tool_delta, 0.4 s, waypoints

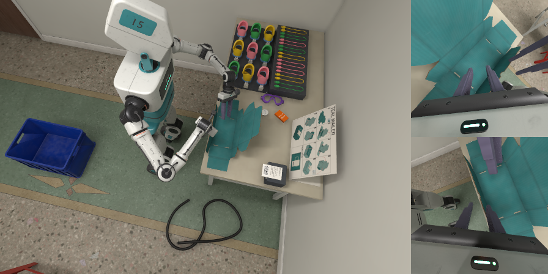R 52 1278 643, 14 91 39, 76 16 -63, 40. L 160 1276 729, 0 85 -52, -76 -34 -56, 40. Base. Camera 2159, 2 91 42, 100 -2 0

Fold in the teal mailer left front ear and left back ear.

R510513499499482448505 L441457439501505548577 B500500500
